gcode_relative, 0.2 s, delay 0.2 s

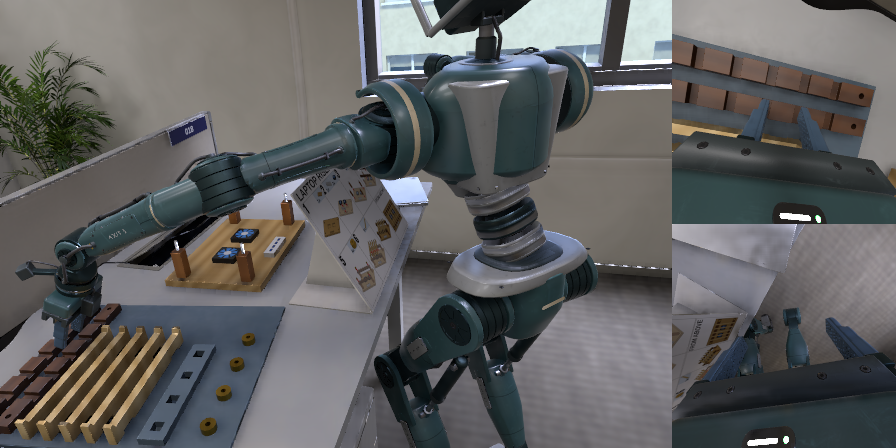R 327 -133 209, 0 0 -100, 0 -100 0, 110. L 253 841 57, 26 35 -90, 81 -59 1, 41. Base. Camera -681 700 605, 81 -40 -43, -48 -87 -9

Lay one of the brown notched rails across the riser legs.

T2 G91 G1 X-0.3 Y-1.1 Z-8.0 A0.0 B0.0 C-0.5 S41.1
